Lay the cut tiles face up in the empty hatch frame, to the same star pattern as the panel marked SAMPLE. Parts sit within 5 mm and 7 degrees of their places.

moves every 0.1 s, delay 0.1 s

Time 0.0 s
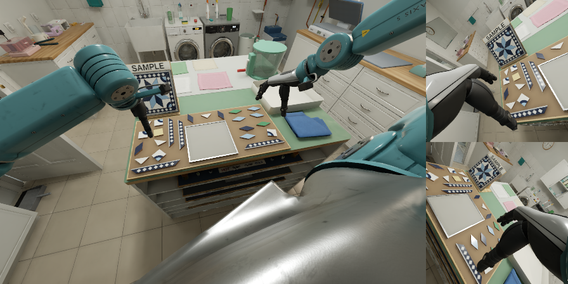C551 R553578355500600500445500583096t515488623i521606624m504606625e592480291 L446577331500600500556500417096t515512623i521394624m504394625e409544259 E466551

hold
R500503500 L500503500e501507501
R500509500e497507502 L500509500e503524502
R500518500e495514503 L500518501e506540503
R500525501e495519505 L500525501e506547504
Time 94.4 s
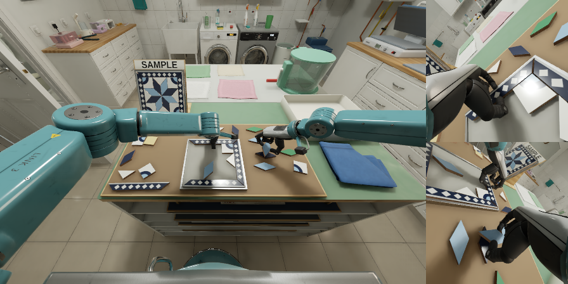C549 R556614340500600500430500571017t517525607i518569608m506545563e619535277 L502622354501600498502498400012t518472607i518435608m506455563e436552302 E500549

L500500500
Rt501512495i501490497
hold
hold
Lt501493497i501506497
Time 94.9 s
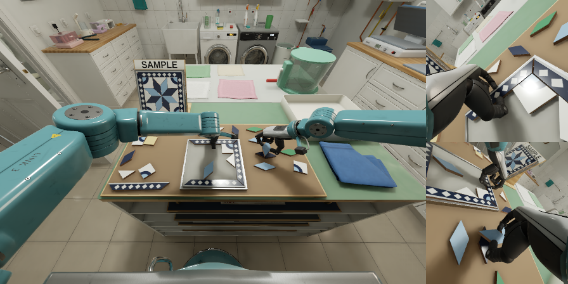C549 R556614340500600500430500571017t517525606i517569608m506545563e619535277 L502622354501600497502497400012t518472607i518435608m506455563e437552302 E500549

Lt500499500i500501500
Lt500501500i500499500
Lt500502500i500498500
Lt500503501i500497500
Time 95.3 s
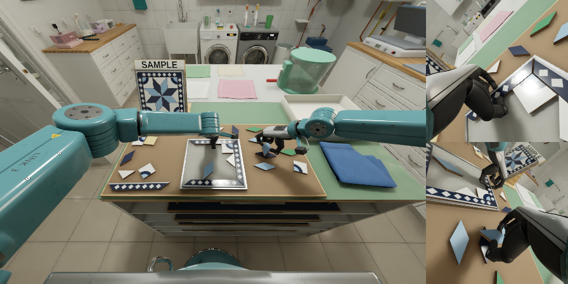C549 R556614340500600500430500571017t517526606i517570609m506545563e619535277 L502622354501600497502497400012t518472607i518434608m506455563e437552302 E500549

Lt500503500i500497500
Lt499503500i499497500m500501504
Lt499502499m500502507
Li499499499m500502508
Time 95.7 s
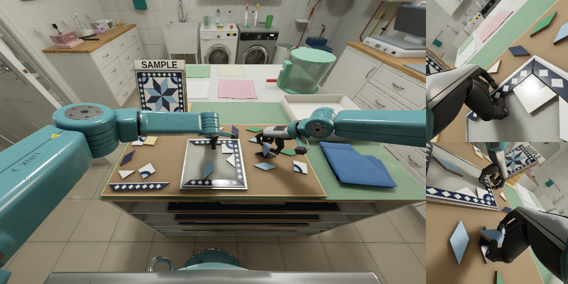C549 R556614340500600500430500571017t517526606i517570609m506545563e619535277 L502622354501600497502497400017t518475607i518431608m506456563e437552302 E500549

Lm500500506
R498500500 L500497500m500499505
R492500500 L500490500
R483500500 L499485501500501500500
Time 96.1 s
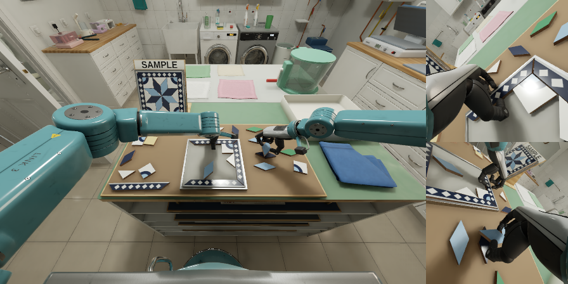C549 R556614340500600500430500571017t517526606i517570609m506545563e619535277 L502621354501600497502497400018t517476606i517430607m506457572e436552302 E500549

R471500500 L497484503500504500500
R459500500t500510496i502489494 L494486507501509500500
R450500500500500501500 L489492513501515500500
R445499501 L483497518500522500500
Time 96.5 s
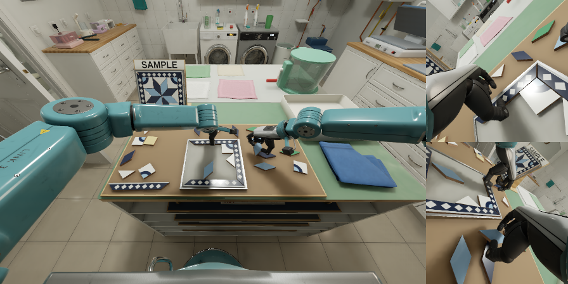C549 R545615340500600500430501571017t517526606i517570609m506545563e613536283 L500615356501600498495498400018t517476606i517430607m506456574e433548303 E500549

R443500501499500501500e464504527 L480499522500527501500e479495497
R445501500e462504525 L479500524501529500500e483496497
R451502500e465506520 L479502524501529500500
R458504500e468509516 L479505523501528500500
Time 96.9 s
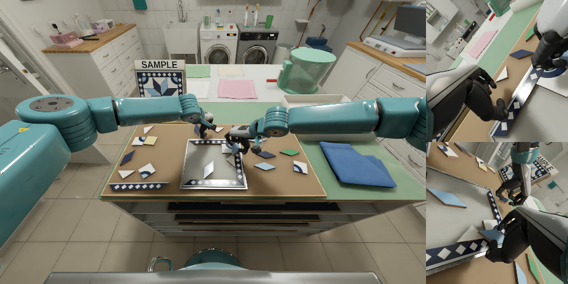C549 R522615340499600498430501571017t517525606i517569608m506545563e599538293 L493614364499600498461498408018t517476606i517430607m506456574e426547302 E500549

R467506500500500501500e476509511 L480507522501527500500
R477506501e483507507 L482509520501524499500
R487504500 L487509515501519499500
R494502500 L491508510501514500500
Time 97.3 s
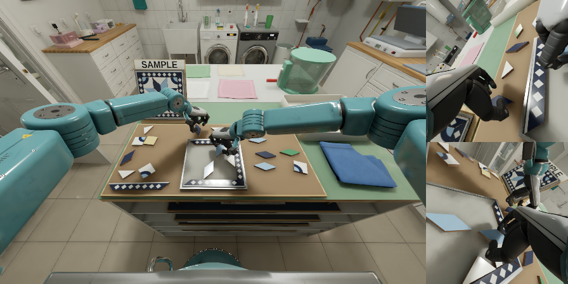C549 R507617340499600498430500571017t517525606i517569608m506545563e588541299 L485617373500600499430499429018t517476606i517430607m506456574e426552301 E500549

R498501500 L495505505501509500500
L498502502
hold
L500500500
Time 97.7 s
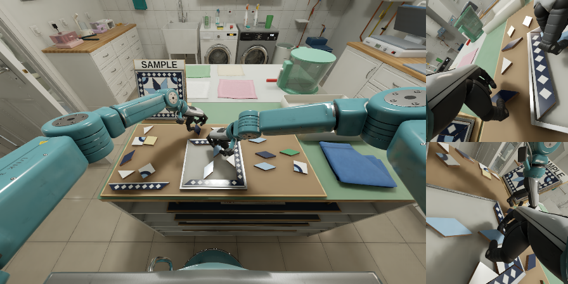C549 R506617340498600498430500571017t517525606i517569608m506545563e587542299 L482619376500600500421500439018t517476606i517430607m506456574e430556301 E500549

hold
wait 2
Lt499504500i499497500
R500501500501499500500 L500502501500501500500i499496500
R500502499 L500504501
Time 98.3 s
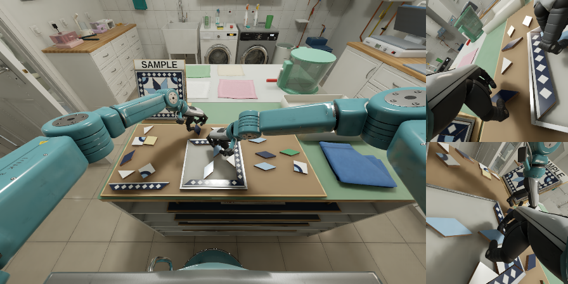C549 R506617340498600499430500571017t517525606i517569608m506545563e587542299 L482619376500600500421500439021t517478606i517429607m506456574e431556301 E500549

R501503499 L501506500
R501504500 L500505500
R500504500 L499505500500500501500
R500504500 L500505500
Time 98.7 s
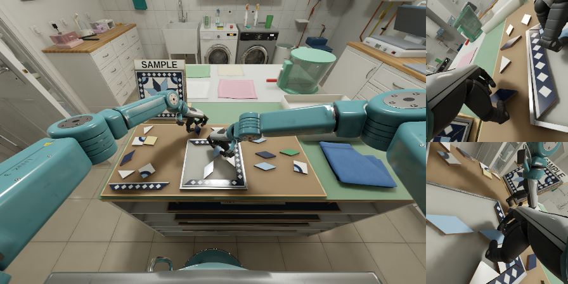C549 R506619340498600499429499570017t517525606i517569608m506545563e587543299 L482621376500600500420500440024t516480606i516426607m506456574e432557301 E500549

R501504501 L500505500
R501504501 L500505500
R501502501
hold
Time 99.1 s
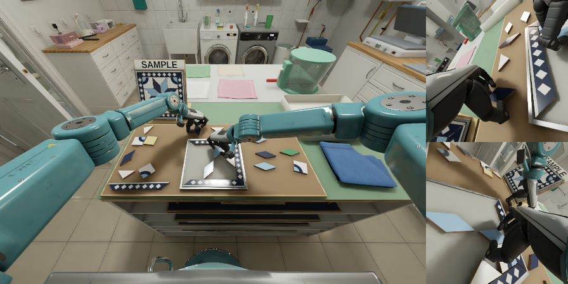C549 R506620340498600499429499570017t517525606i517569608m506545563e587544299 L482623376499600500420500440024t516480606i516426607m506456574e433558301 E500549

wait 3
Rt500508497i501492497 Lt501497500i501503500
Rt500502499i500498499 Lt501491500i501509500
Rt500499500i500501500 Lt501492500i501505500
Rt500498500i500502500 Lt500497499i500502499m500500499
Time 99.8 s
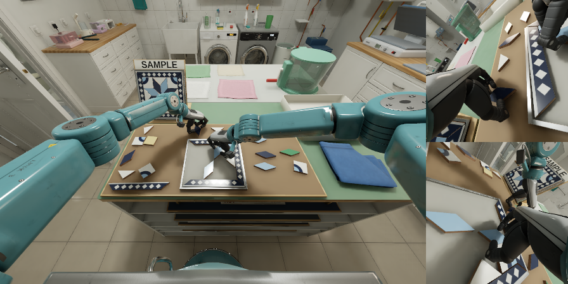C549 R506620341498600499429499570017t517525606i517569608m506545563e587544299 L482623376499600500420500440017t517476607i517431608m506456574e433558301 E500549

Rt500497500i500503500 Lt501494497i501505497m500500497
Rt499496500i499504500m500499504 Lt501491496i502509496
Rm500500506 Lm500500497
Rm500500506 Lt500490497i501510497m500500497
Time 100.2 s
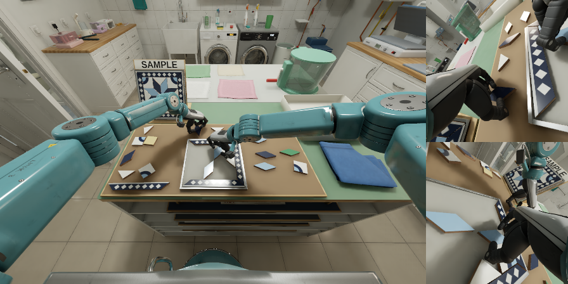C549 R506620341498600499429499570022t517521606i516573608m506544565e587544299 L482623376499600500420500440017t517475606i518430607m506456571e433558301 E500549

R500499500t500499500m500500506 Li501511496m500500497
R500492500m500499505 L500499500t500490496m500500497
R500486500m500499504 L500497500t501489496m500500497
R503485500500501500500 L500492500
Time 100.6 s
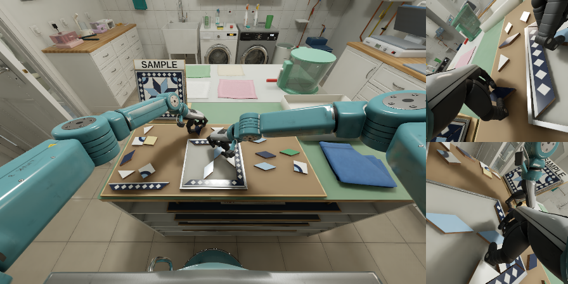C549 R506618341498600499429499570024t516520606i516574608m506544572e587543299 L482623376499600500420500440017t517475607i517431607m506456568e433558301 E500549

R508489499500503500500 L500488499500501500500m500500497
R516494499500506500500m500500501 L500485497500503500500
R523498499500508500500 L501484492500507500500
R529500499500509500500e521498490 L503486484499513499500m500499498
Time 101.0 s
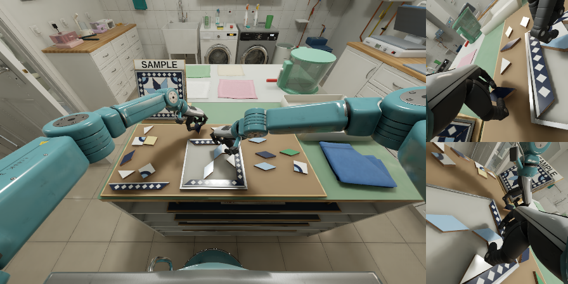C549 R511614340498600500433499574024t517520606i516574608m506543574e591541298 L482618375499600500418500442017t517475607i517431607m507456565e431556301 E500549

R532500498500510500500 L504489477499518499500
R533500498500511499500 L505494471499523499500
R534501498500511499500 L506498468499526500500
R534500499500511500500 L506500466499527500500e493502498
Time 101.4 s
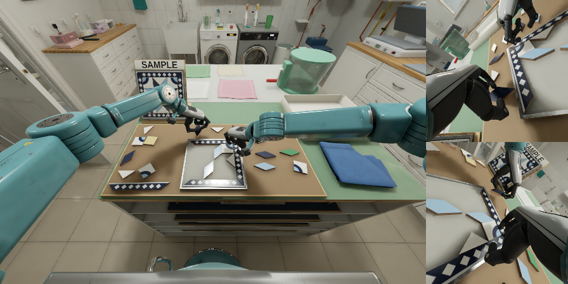C549 R524614340499600500445499584024t517520606i516574608m506543574e600541293 L484614365500600500406500467017t517475607i517431607m507455563e425555300 E500549

R534500498500511500500 L506500466499528500500e495501499
R533500498500511499500 L506500466499528499500e497502499
R533501498500511499500 L506500466499528500500
R534502499500511499500 L506500466499527500500
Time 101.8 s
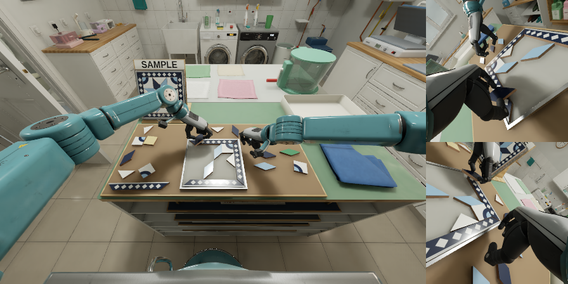C549 R538614339499600501459499591024t517520606i516574608m506543574e610541286 L486614351500600499400500506017t517475607i517431607m507455563e422556299 E500549

R533504499500511500500e515500485 L507500466499527500500
R530508499499510500500 L507500466498527500500
R526509499500508499500 L507500466498527500500
R521510498500507499500 L505503468499525501500
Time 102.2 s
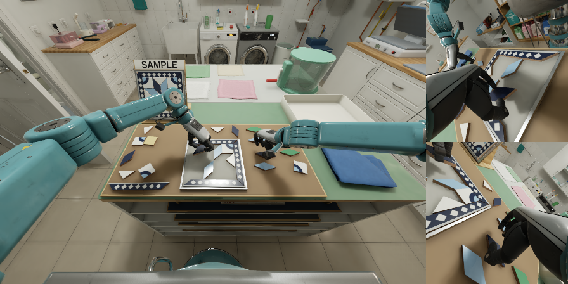C549 R551617339499600500473500596024t517520606i516574608m506543574e616542280 L489614337500600498410500544017t517475607i517431607m507455563e423557299 E500549

R515508499500505500500 L505505473499522501500
R508505500 L504506479499517500500
R504502500500501500500 L503506486499512500500
L501505492500507500500e503499501
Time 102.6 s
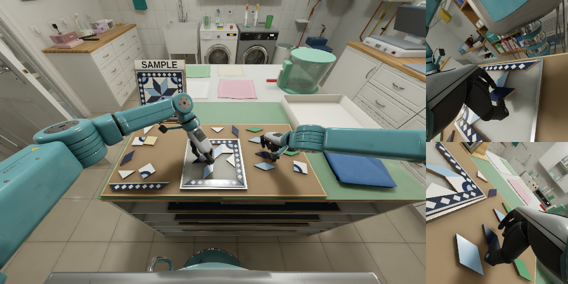C549 R557619338499600500479499598024t517520606i516574608m506543574e619544276 L491616327499600498426501568017t517475607i517431607m507455563e425559299 E500549

L501503496
L500500498500501500500
hold
hold
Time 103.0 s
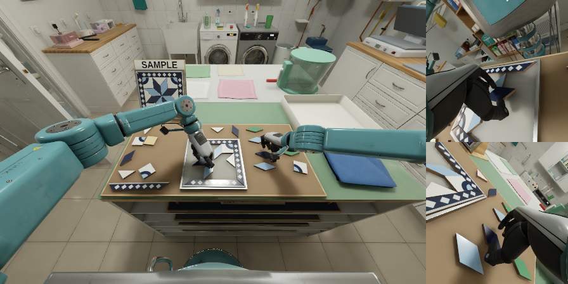C549 R557619338500600500479500598024t517520606i516574608m506543574e619544276 L491617325499600498430500571017t517475607i517431607m507455563e426559299 E500549

L500500501
hold
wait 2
R500501500 L500501501
R500503501499500499500 L500502502501500500500
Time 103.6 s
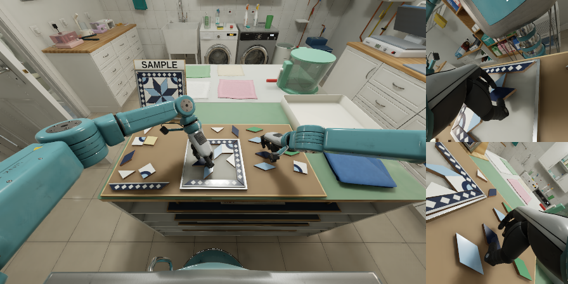C549 R557619338500600500479500598024t517520606i516574608m506543574e619544276 L491617325499600498430500571017t517475607i517431607m507455563e426559299 E500549

R500505501 L500503502
R500505500 L500504501
R500505500 L500504500
R500504500 L500504500
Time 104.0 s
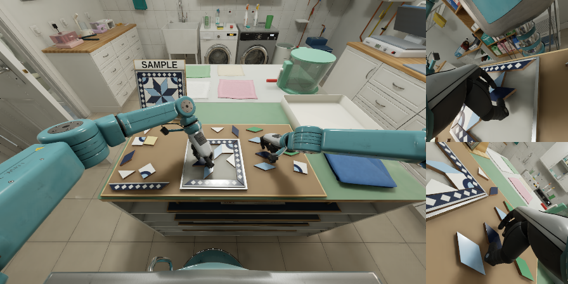C549 R557621338501600499479501598024t517520606i516574608m506543574e618544277 L491619326499600499430500571017t517475607i517431607m507455563e427559299 E500549

R500504500 L500504500
R500505500 L501504499
R500504500 L501503499
hold
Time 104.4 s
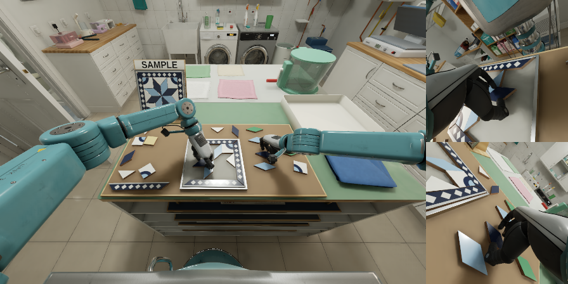C549 R557623338500600499479501598024t517520606i516574608m506543574e618545277 L491620326499600499430500571017t517475607i517431607m507455563e427560299 E500549

hold
R500500500
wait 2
Rt500503500i500496499 Lt499492497i501507498
Rt501509500i501491500 Lt500498499i500502499
Rt500507501i500498500 Lt500501500i500499500
Rt500503499i500498499m500500499 Lt500502500
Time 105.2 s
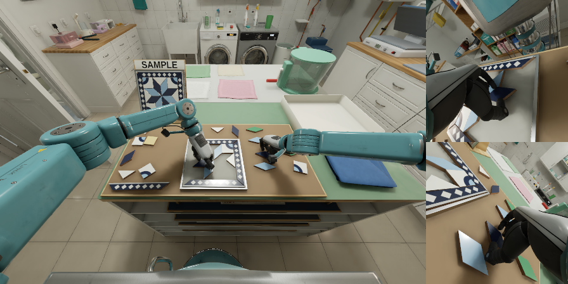C549 R557623338501600499479501598019t517523606i517570608m506543574e618546277 L491621326499600499430500571017t517475607i517431608m507455563e427561299 E500549

Rt500506498i501495497m500500497 Lt500503500i500497500
Rt501508496i502490495 Lt500505500i500496500m500501503
Ri502490496m500500497 Lm500500506
Rt501510496i502489496m500500497 Lm500500506
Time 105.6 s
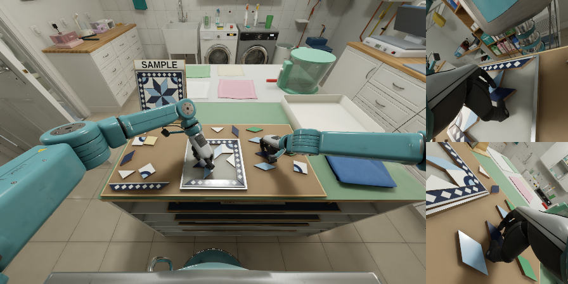C549 R557623338501600500479501598016t517525606i517570607m506543572e618546277 L491621326499600499430500571021t517478607i517428607m507455563e427561299 E500549

Rm500500497 L500499499t499501500m500500506
R500499500t501511496m500500497 L500492499i499500500m500501505
R500497500m500500497 L499486500m500501505
R500492500 L493485499
